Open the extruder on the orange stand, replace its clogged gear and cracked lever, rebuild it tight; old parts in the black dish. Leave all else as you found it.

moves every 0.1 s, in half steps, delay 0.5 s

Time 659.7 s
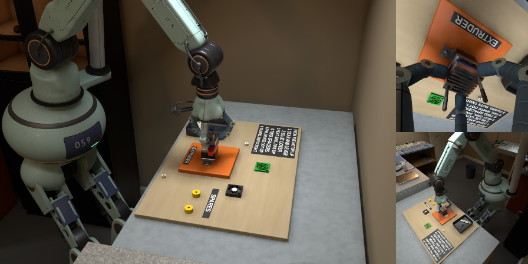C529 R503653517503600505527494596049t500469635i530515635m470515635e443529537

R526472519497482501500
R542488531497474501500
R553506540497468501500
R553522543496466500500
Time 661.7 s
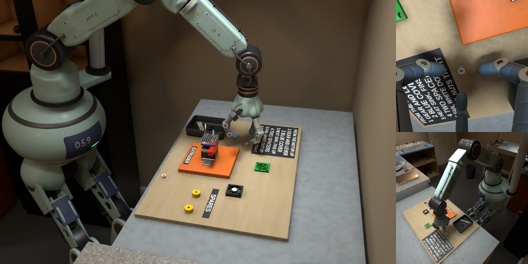C529 R532665539501600499452501588053t500465636i530517636m470517635e464549548

R500512500m509495498
R500512500i494497499m506497499
R500512500i495497500m505498500
R500510500t500505499i498498499m502499499
R500508500t500508497i494496495m505497496
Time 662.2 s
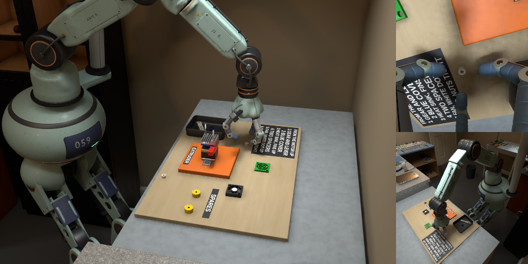C529 R532666539501600499452501588048t500468635i528516635m472516635e464549548

R500508500t500500499i497498498m503498498
R500508500t500502498i492495496m508495496
R500508500t500500501i500500501m501500501
R498508499t500505499i496498498m504498498
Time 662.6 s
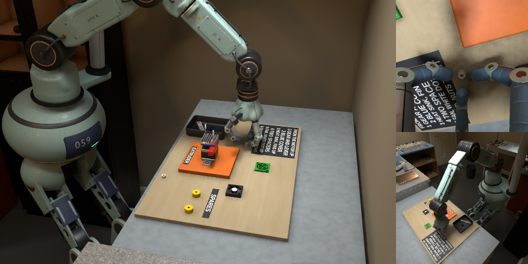C529 R532668539501600499452501588027t500477633i518511633m482511633e465551548

R498508499t500499502i505503503m495503503
hold
Rt500497502
hold
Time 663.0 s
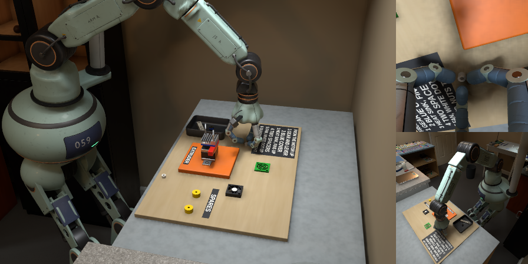C529 R532670539501600499452501588017t500481631i513507630m487508630e465552548

hold
Rt500506500i496498500m504498500
R500502500t500506500
Rt500505500i496498500m504498500
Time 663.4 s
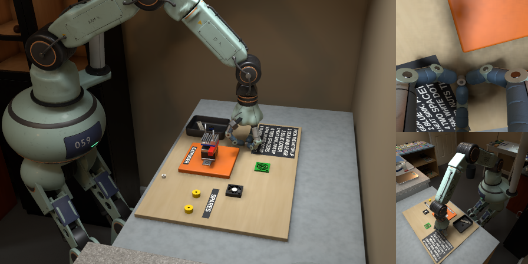C529 R532672539501600499452501588016t500483631i513508631m487508631e466552547

Rt500504500i496498500m504497500
Rt500504500i496498500
Rt500502500i496498500m501499500
Rt500503497i495497496m505497496
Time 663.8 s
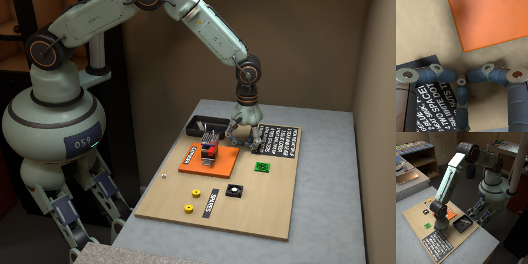C529 R532672539501600499452501588017t500485633i515508632m485509632e466552547

Rt500507494i490494491m511494491
Rt500511491i486491487m515491487
Rt500510493i487492489m514492489
hold
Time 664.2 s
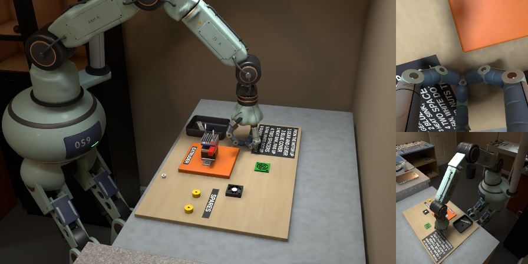C529 R532672539501600499452501588009t500489633i511507633m489507633e466552547

hold
hold
hold
hold
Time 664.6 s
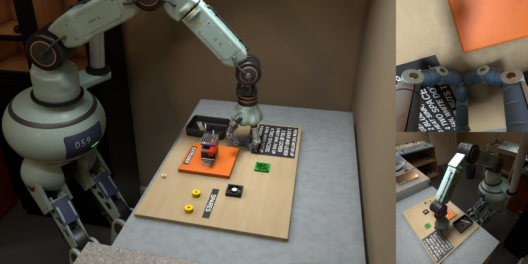C529 R532672539501600499452501588006t500490631i510506631m490506631e466552547

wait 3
R500496500
R500488500
R500480500
R499474502
R500476500
hold
hold
R502500501502502501500
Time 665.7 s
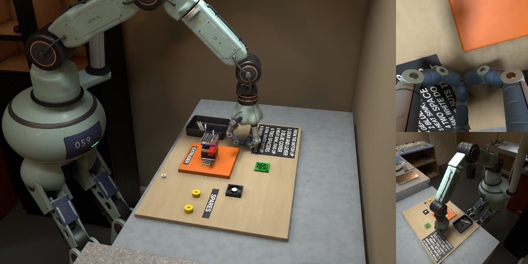C529 R532671539501600499452501588006t500490631i510506631m490506631e465552548

hold
R500500500500500500500
R498494499
R498482499500502500500
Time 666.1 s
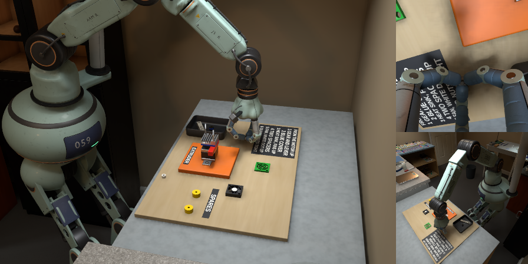C529 R532666539501600499452501588006t500490631i510506631m490506631e464549548

R492464497500506500500
R485448493500512500500
R475436484500516500500
R460432477500522500500
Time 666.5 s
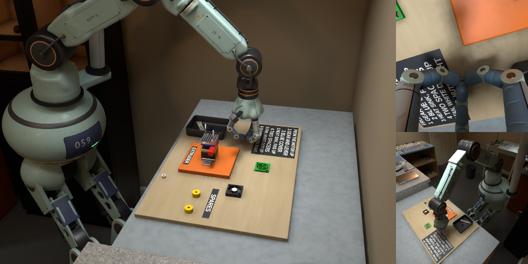C529 R532666539501600500452500588006t500490631i510506631m490506631e464549548

R448434470500526500500
R439438466502528501500
R434448463501530503500
R430458461501530503500
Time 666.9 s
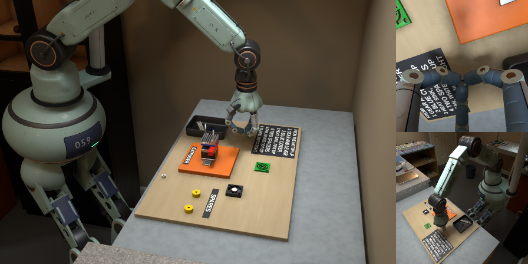C529 R530659539501600500457501590006t500490631i510506631m490506631e461544548

R432472462499526502500
R435486464499522502500
R453504473502518501500
R475516484500512500500
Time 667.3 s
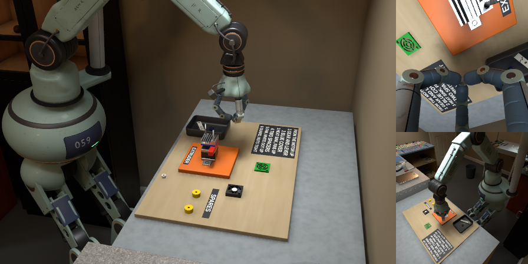C529 R519644532502600500475500597006t500490631i510506631m490506631e449531546

R488518493499508502500
hold
hold
R500500500
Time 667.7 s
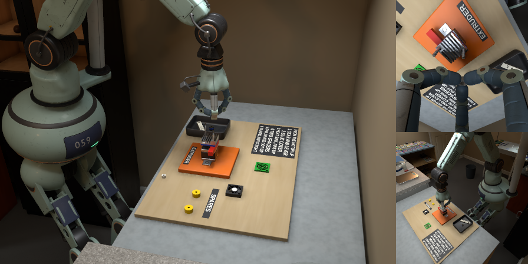C529 R504638524501600500495500600006t500490631i510506631m490506631e437522544

hold
R500502500
R500506500500498500500
R499510502
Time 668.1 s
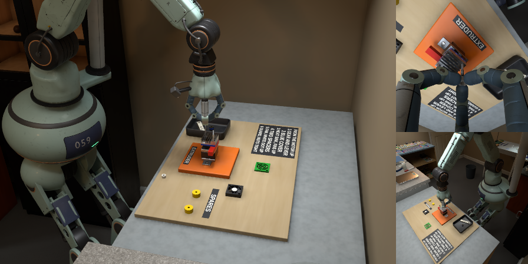C529 R500640522501600500502500600006t500490631i510506631m490506631e437522542

R500508500
R500506500
R500506500
R500506500
R500504500
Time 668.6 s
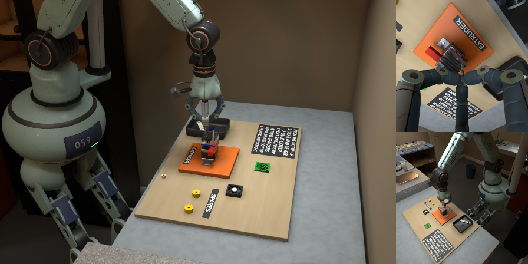C529 R500641522501600500501500600006t500490631i510506631m490506631e437522542

R500504500
hold
hold
hold
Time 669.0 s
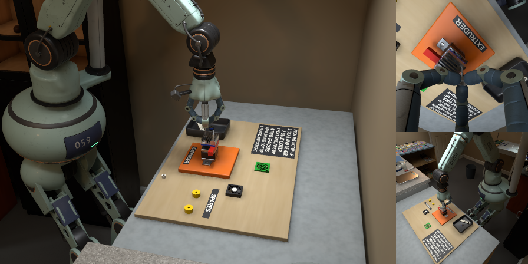C529 R500643522501600500501500600006t500490631i510506631m490506631e438523542

R500502500
R500508500498498499500
R500512500
R500512500
R500510500
R500510500
